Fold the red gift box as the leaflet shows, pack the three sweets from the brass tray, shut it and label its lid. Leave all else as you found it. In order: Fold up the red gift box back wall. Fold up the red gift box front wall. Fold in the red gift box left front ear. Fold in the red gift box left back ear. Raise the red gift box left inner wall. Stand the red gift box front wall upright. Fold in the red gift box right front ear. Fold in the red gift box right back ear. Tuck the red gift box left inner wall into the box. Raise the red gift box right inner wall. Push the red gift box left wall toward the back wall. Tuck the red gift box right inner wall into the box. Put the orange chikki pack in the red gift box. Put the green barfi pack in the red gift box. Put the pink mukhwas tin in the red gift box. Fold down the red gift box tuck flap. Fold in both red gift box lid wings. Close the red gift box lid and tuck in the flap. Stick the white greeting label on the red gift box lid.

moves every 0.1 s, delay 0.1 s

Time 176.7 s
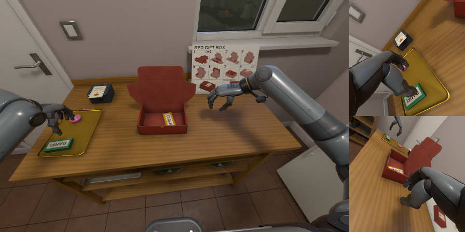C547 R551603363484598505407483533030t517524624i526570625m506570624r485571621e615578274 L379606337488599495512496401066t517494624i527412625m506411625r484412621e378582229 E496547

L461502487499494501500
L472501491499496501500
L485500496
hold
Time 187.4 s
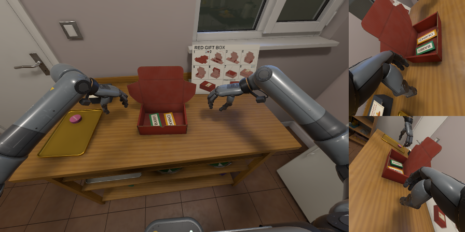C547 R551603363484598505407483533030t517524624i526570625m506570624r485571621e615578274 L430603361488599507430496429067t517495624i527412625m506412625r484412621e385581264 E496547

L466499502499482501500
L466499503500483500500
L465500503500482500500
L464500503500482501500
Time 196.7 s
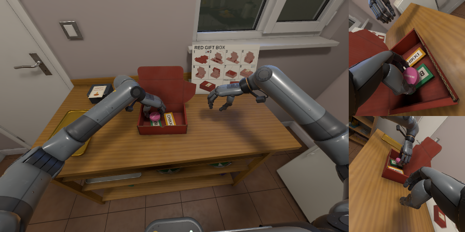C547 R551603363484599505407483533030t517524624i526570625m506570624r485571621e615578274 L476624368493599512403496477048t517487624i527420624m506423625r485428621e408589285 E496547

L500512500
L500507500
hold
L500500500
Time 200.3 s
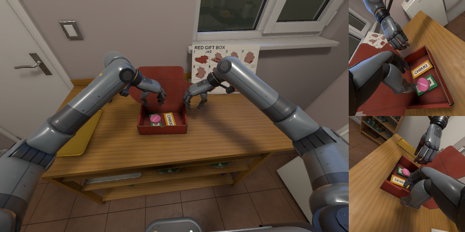C547 R521606365498600500400498502030t517524624i526570625m506570624r485571621e595578297 L479592361494599513407499464035t517480624i526428625m506428625r485428621e404581288 E496547

R480513501500496498500 L507465493501484497500t500497500i500504500m500504500r500503500
R490508500 L507470496501483497500t500497500
L507473499501483496500t500498499i500503499m500502499
L507475501502483496500t500498500i500501500m500500499r500501500
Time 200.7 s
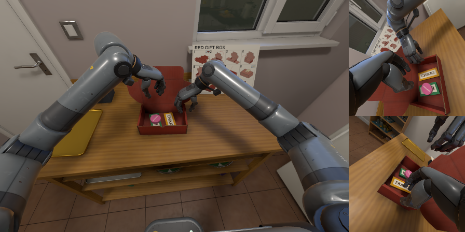C547 R515610365500600500400500498030t517524624i526570625m506570624r485571621e591579299 L481578359496599513419504442027t517475624i525432624m506432625r485431621e405577290 E496547

L506476503502483497500
L505479504501483497500m500499500
L506480505501484497500
L506481507502484497500
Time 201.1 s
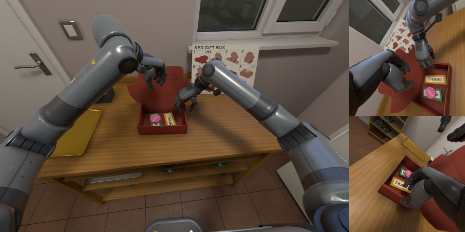C547 R515610365500600500400500498030t517524624i526570625m506570624r485571621e591579299 L484568360497599514437509423026t517475624i525432625m506432624r486432621e408574294 E496547

L505482508502483496500
L505484509502483496500
L505485511502483497500
L505486513502483497500
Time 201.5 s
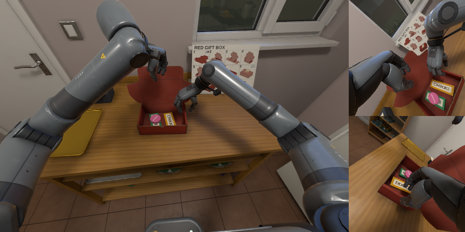C547 R515610365500600500400500498030t517524624i526570625m506570624r485571621e591579299 L486560365499599517460515410026t517475624i525432625m506432624r486432621e413570298 E496547

L505488515502483497500
L506489517502484497500
L506491521502484497500
L506495529502484497500
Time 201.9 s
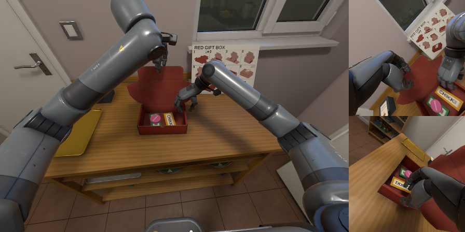C547 R515610365500600500400500498030t517524624i526570625m506570624r485571621e591579299 L489556373499598519485518403026t517475624i525432625m506432624r486432621e420565303 E496547

L505499534502485497500
L504503531502489498500e516490507
L503505524501494499500e509494503
L501504513501498499500
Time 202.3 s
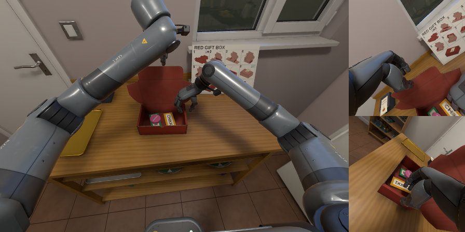C547 R515610365500600500400500498030t517524624i526570625m506570624r485571621e591579299 L491557386499598520502520402026t517475624i525432625m506432624r486432621e428561306 E496547

hold
hold
hold
hold
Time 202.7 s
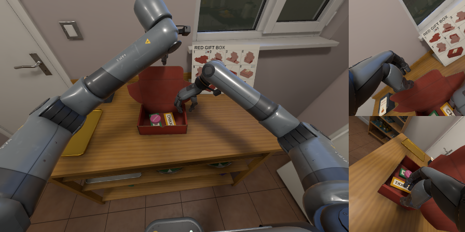C547 R515610365500600500400500498030t517524624i526570625m506570624r485571621e591579299 L491557387500598520502520402026t517475624i525432625m506432624r486432621e428561306 E496547

hold
R500499499
R500498498
R500498498
hold
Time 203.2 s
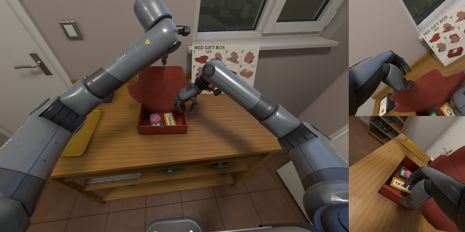C547 R515609364500600500400500498030t517524624i526570625m506570624r485571621e592579299 L491557387500598521502521402026t517475624i525432625m506432624r486432621e428561306 E496547

hold
R500511500 L500509498501500500500
R499523501 L500518497
R499529501 L500523498501500500500
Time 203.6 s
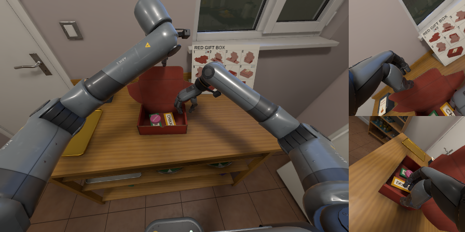C547 R515614365500600500400500498030t517524624i526570625m506570624r485571621e591581298 L491561386499598521502521402026t517475624i525432625m506432624r486432621e427564305 E496547

R500529500 L500522499
R500527500 L500521499
R500522500 L500517499
R500513499 L500510500
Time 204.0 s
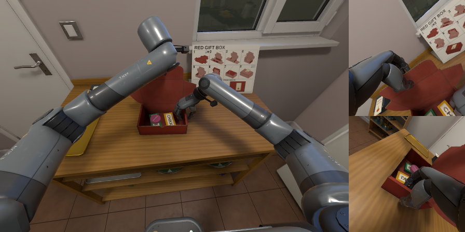C547 R515626365500600500400500498030t517524624i526570625m506570624r485571621e590585296 L491570386499598522502522402026t517475624i525432625m506432624r486432621e425569303 E496547

hold
hold
Rt500502500i500497500m500498500r500498500 Lt500497500i500503500m500502501r500502500
Rt500505500i500495500m500496500r500495500 Lt500495500i500505500m500504501r500504500
Rm500496500 Lt500495500m500505500r500504500
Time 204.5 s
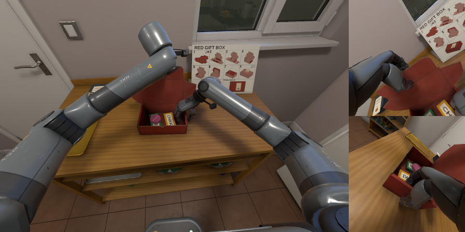C547 R515627365500600500400500498028t517525624i525568625m506569624r485569621e590586296 L491571386499598522502522402023t517473624i525434625m506433625r486433621e425570303 E496547

Rt500504500i500495500m500495500r500495500 Lt500495500i500505500m500506500r500504500
R500500500t500504500i500495500m500495500r500495500 Lt500495500i500505500m500506500r500504500
Rt500504500i500495500m500495500r500495500 Lt500495500i500505500m500505500r500504500
Rt500504500i500495500m500495500r500495500 Lt500495500i499505500m500506500r500504500
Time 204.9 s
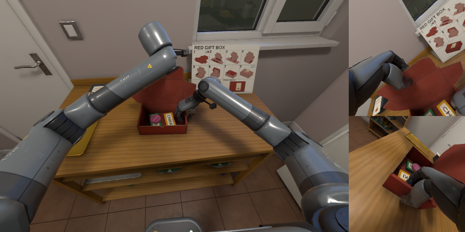C547 R515627365500600500400500498016t517530624i525562625m506563624r486563621e590585296 L491571386499598522502522402010t517467624i525440625m506440625r486438621e425570303 E496547

Rt500504500i500495500m500495500r500495500 Lt500495500i499505500m500506500r500505500
Rt500504500i500495500m500495500r500495500 Lt499495500i499506500m500506500r500505500
Rt500499500i499495500m500495500r500495500 Lt499495500r500505500
Rt500501500i500498500m500499500r500499500 Lt501492497i500504498m500503498r501508500
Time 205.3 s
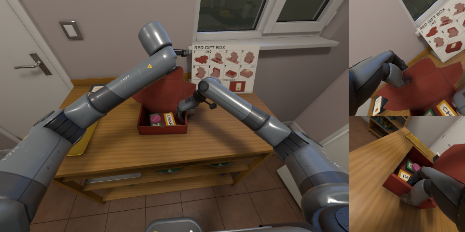C547 R515627365500600500400500498008t517533624i524557625m506558625r486557621e590585296 L491570386499598522502522402001t517463624i524446625m506446626r487444621e425569303 E496547

Rt502516495i499492497m500497498r500498499 Lt503477490i499511494m500506496
Rt504531487i499485493m500494496r500496498 L500501500t505465481i499519490m500510494r500505498
Rt506539479i498479489m500490494r500495498 Lt506462479i498520490m500511494r501508497
Rt506537480m500490495 Lm500512494r501508496
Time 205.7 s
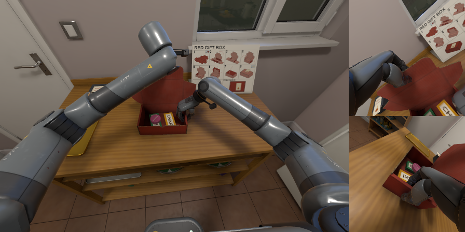C547 R515627365500600500400500498004t517536623i524555625m506556624r487556621e590585296 L491571386499598522502522402000t516460623i524447624m506447625r487446622e425569303 E496547

Ri498479489r500495498 Li498521490r501508497
Ri498478489r500494498
Rt506536481
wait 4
R499499500
hold
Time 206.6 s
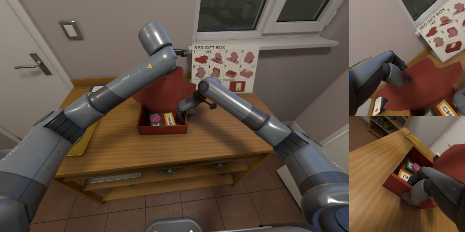C547 R515627365500600500400500498003t517536623i524555625m506556624r487556621e590586296 L491571386499598522502522402000t516460623i524447624m506447625r487446622e425569303 E496547

hold
hold
R500501500 L500502499504500500500t508463479i498520490m500511494r501509496
R500502500 L500504498509500500500
L500505497513500500500
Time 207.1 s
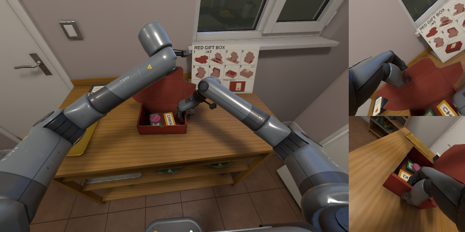C547 R515627365500600500400500498003t517536623i524556625m506556624r487556621e590586296 L491571386499596526502526404000t517460623i524447624m506447625r487446622e423571302 E496547

R500502500500500500500 L500506497516499500500e485513490
L500507497518499500500
L500507497519500500500
L500508496518500500500
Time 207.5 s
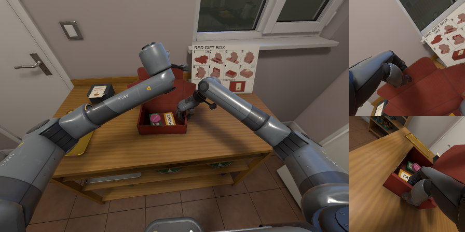C547 R515627365500600500400500498003t517536623i524556625m506556624r487556621e590586296 L491571385499587549501549413000t517460623i524447625m506447625r487446622e417577298 E496547

L500509496518499500500
L500510496518499500500
L500510495519500500500e491513487
L500511495519500500500e492512488
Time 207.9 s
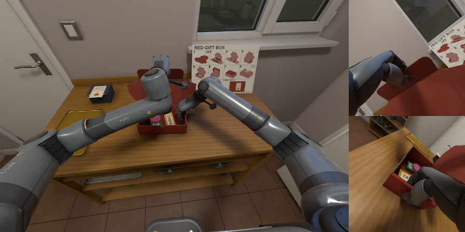C547 R515627365500600500400500498003t517536623i524556625m506556624r487556621e590586296 L491572383499570571501571430000t517460623i524447625m506446625r487446622e413583293 E496547

L500512495519499500500e495513489
L500513495518499500500t508465480r501511495
L500514496518500500500
L500516496517500500500
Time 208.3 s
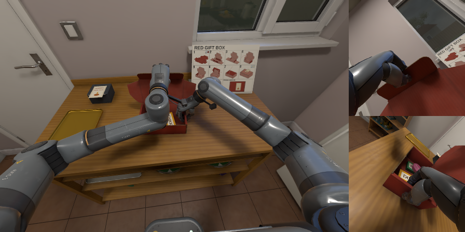C547 R515627365500600500400500498003t516536623i524555625m506556624r487556621e590586296 L491574380498547588501588453000t517460623i524447625m506446625r487446622e411588289 E496547

L501519496515500500500
Rr500493497 L502518497511500500500
L503515497506500500500t505473487i499516492m500509495r501508496
L504512498t502490497i500505498m500503499r500502499
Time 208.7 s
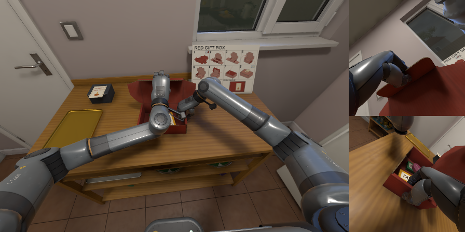C547 R515627365500600500400500498003t517536623i524555625m506556624r487556621e590586296 L491578378498528596500596472000t517460623i524447625m506446625r487446622e411591287 E496547

R500502500 L505511498t500500499i500499500m500499500r500499500
L505511498t500501499i500498500m500499500r500498500
L505510497i500498500m500498500r500498500
L505510497t500502500i500499500r500498500
